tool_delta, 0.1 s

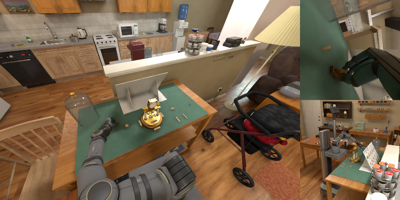R -259 620 425, 29 83 48, -36 -37 86, 6, tips 13 28 104, 21 47 106, 5 45 105. Base. Camera 659, 0 68 73, 100 0 0

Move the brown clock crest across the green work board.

R500500500500500500516t500493500i499510499m500510500 B500500500
